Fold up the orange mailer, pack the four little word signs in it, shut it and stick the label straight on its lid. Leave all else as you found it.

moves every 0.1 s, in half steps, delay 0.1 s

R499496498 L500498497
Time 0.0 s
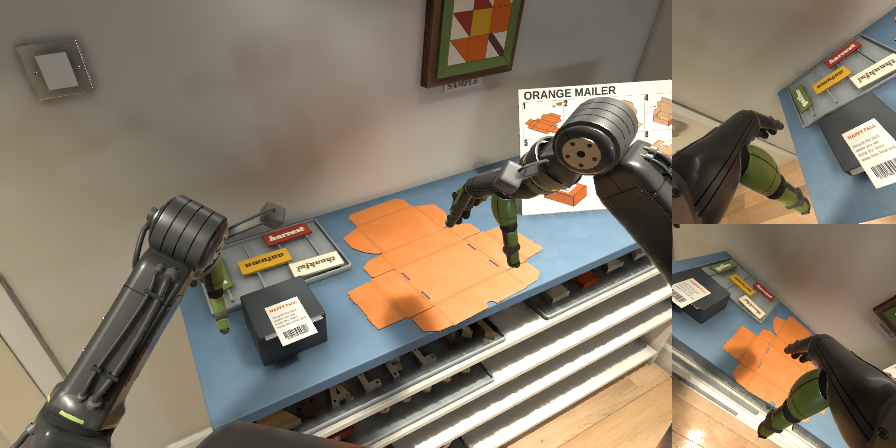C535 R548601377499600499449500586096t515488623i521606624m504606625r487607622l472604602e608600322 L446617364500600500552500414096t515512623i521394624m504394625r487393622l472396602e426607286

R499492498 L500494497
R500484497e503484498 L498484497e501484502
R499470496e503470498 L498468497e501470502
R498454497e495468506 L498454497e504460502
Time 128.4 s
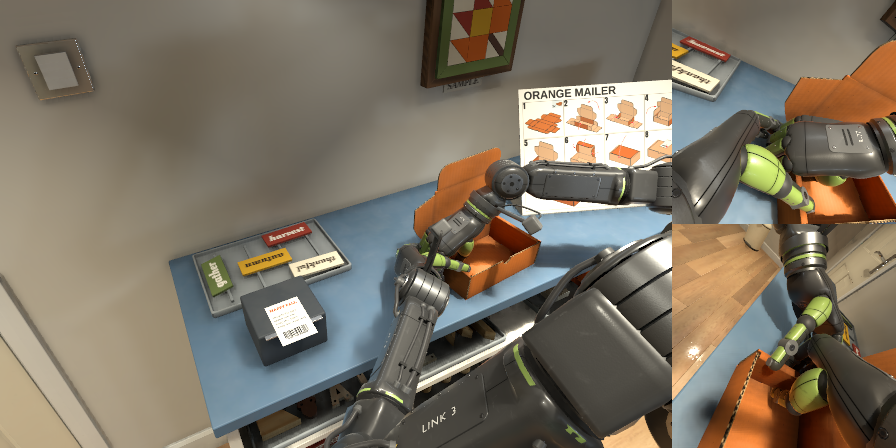C535 R546652413493600507408496460011t515531625i521556626m504558625r487561621l473563609e646605414 L542643415567549556568489427096t522513622i521394624m504394625r487393622l472396602e501620298

Lt490495500
Lt491495500
hold
hold
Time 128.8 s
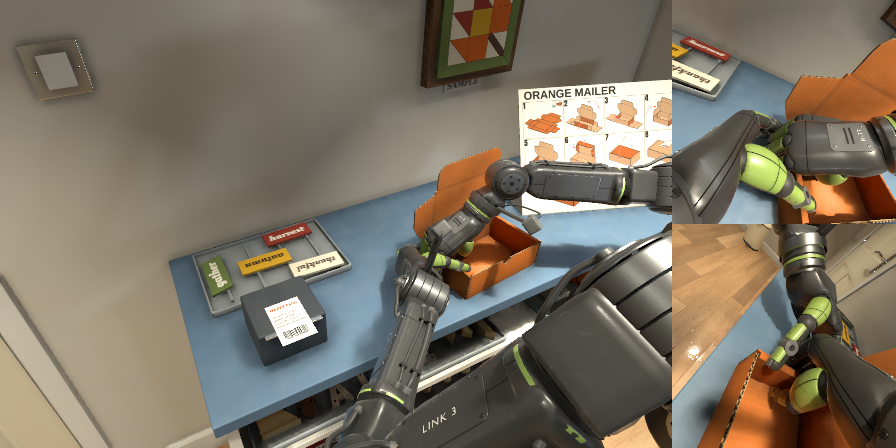C535 R546652413493600507408496460013t515532625i521560625m504560625r487561621l473563609e646605414 L542643415567549556568490427096t523513622i521394624m504394625r487393622l472396602e502620298

Rt501502499
hold
hold
hold
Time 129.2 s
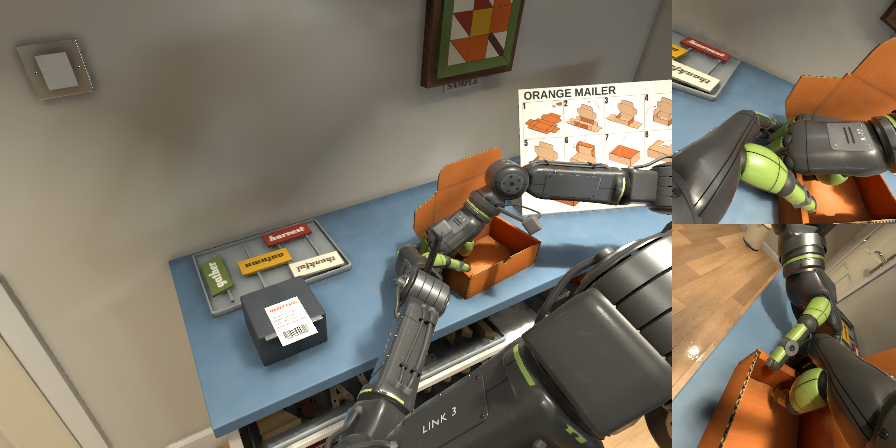C535 R546652413493600507408496460012t515532624i521560625m504560625r487561621l473563609e646605414 L542643415567549556568490427096t524513622i521394624m504394625r487393622l472396602e502620298

L502496499t491488503i500510501m500512500r500511500l500508504
L500484497i500512501m500513500r500512500l500509505
Rt500502500 L494474495i500513500m500513500r500511499l500508504
L486468490t495489501i500497500m500508500r500511500l501507503
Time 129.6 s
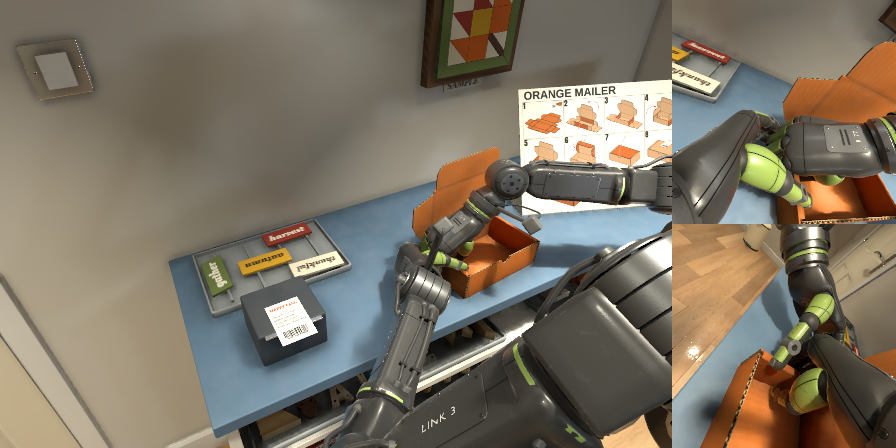C535 R546652413493600507409496460011t515533624i521560625m504560625r487561621l474563609e646605414 L542641414566550556568490427084t517504624i521405625m504405625r488405622l472404607e501619298

Rt500500501 L471468479t498491500m500499500r500512500l501509502
Rt500499500l498500501 L456470465t500493499r500510500l500510502
L448474454t500491500r500505500
L449476452500502500500t500499500i500503500m500504500r500494500l500495499
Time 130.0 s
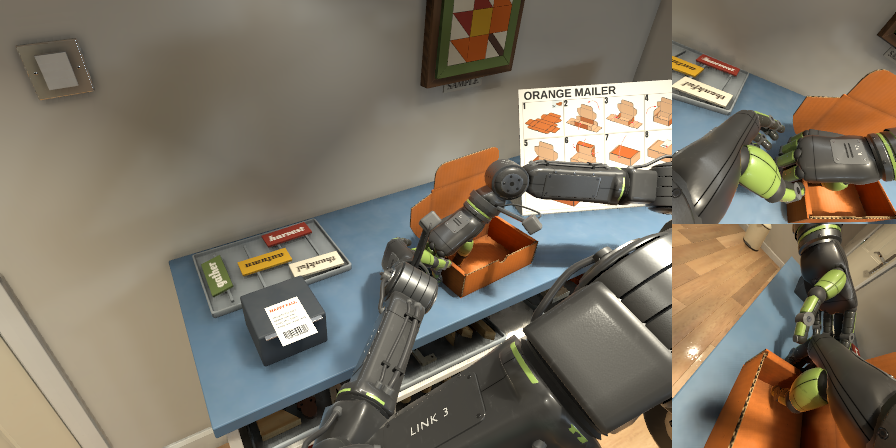C535 R546652413493600507408496460012t515533624i521560625m504560625r487561621l472563610e646605414 L533635408566550556568491427075t515493624i521400625m504405625r488418622l472416609e494611290

L456476462501510502500t500496500i500507501m500507500r500494500l500494499
Rl501500499 L463476472502518506500t500496500i500510500m500510500r500503500l500503500
L467474477503522508500t500496500i500511500m500510500r500505500
Rm500501500 L468474476500524507500i500509499m500505500r500505500
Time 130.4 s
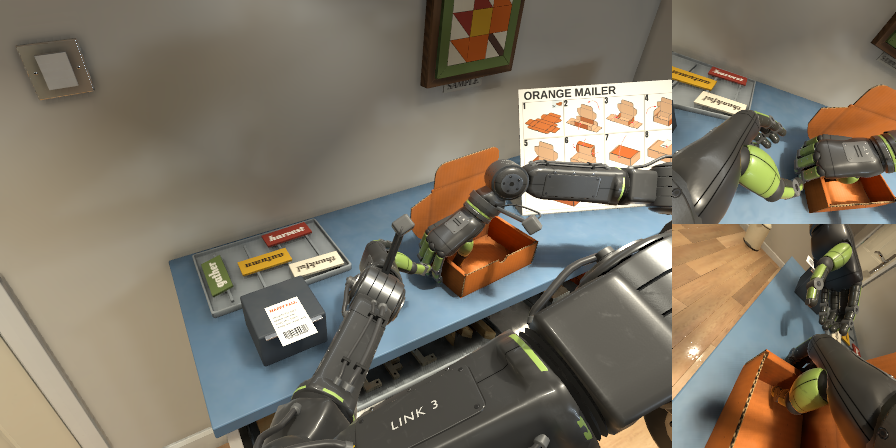C535 R546652413493600507408496460012t515533624i521560625m504560625r487561621l473563609e646605414 L524630401570552549560494420060t515488624i521411626m504415625r488417622l472416609e484593285

L470476475500520507500t500501500i500499500m501500500r500501500l500499500
L473480480502516506500t500495500i501500500m500501500r500501500l501500500
L480484485501512504500t500501500i500501500m500501500l500501500
L479486488501510504500t500497500i500505500l500501500
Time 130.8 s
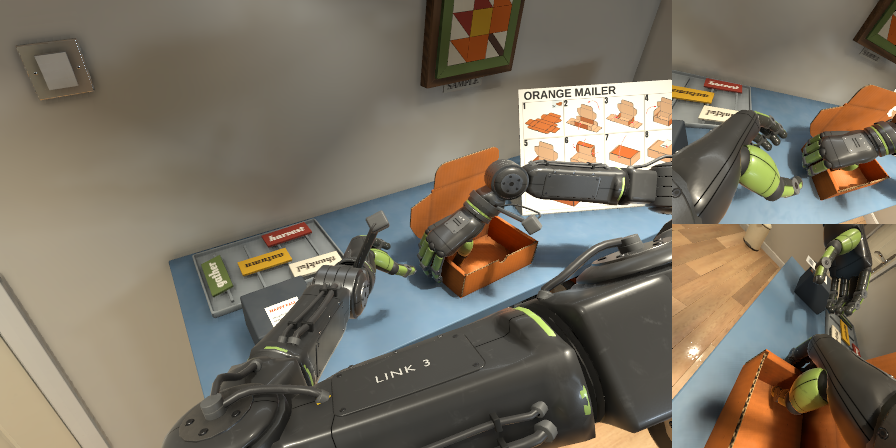C535 R546652413493600507408496460013t515533624i521560625m504561625r487561621l473563609e646605414 L518626396574554540549497413055t515486625i521414625m504417625r488418622l473417609e479577285

L484488487501510504500t500501500i500502500m500502500e500488493
Ri500501500 L486486488501512504500t500498500m500501500e500492490
L488482489502512503500t500494499i500503500m500502500
L488484486502514503500t500501500m500501500
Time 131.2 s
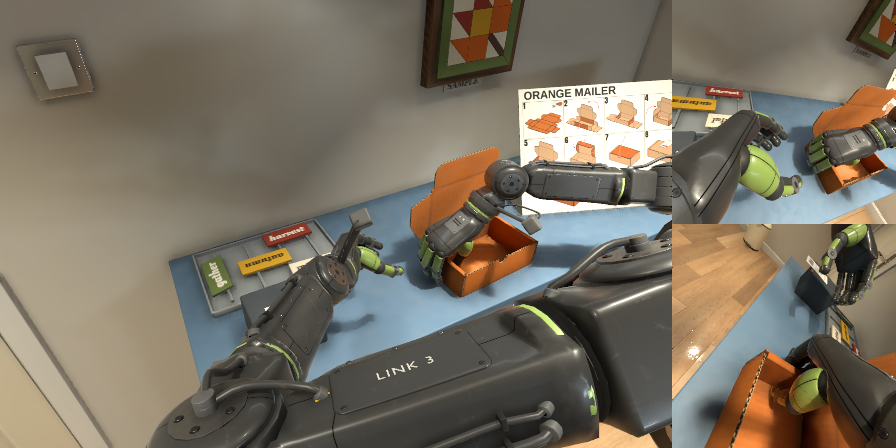C535 R546652413493600507408496460013t515533624i521561625m504561625r487561621l473563609e646605414 L514623393575556535542499409051t515484624i521417625m504419625r488418622l472417609e479575283

L486484488501512504500
L489486491501510502500
hold
hold
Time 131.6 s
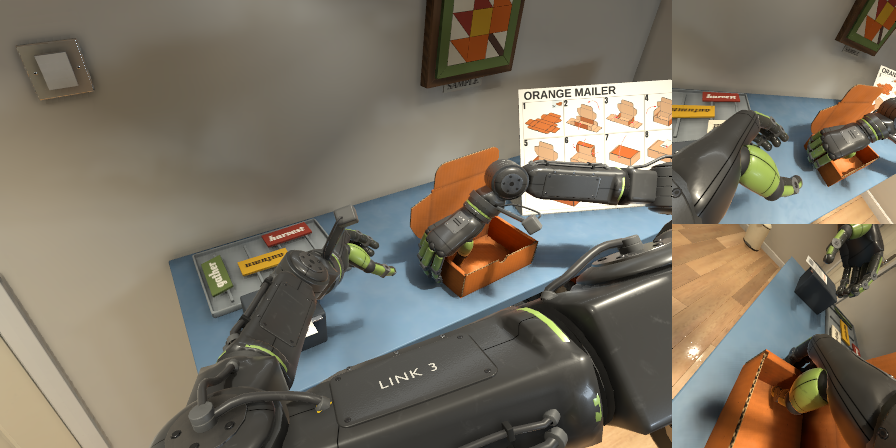C535 R546652413493600507408496460013t515533624i521561625m504561625r487561621l473563609e646605414 L511621391577557530536500407052t515487625i521419625m504419625r488418622l472417609e479575282

hold
hold
hold
hold
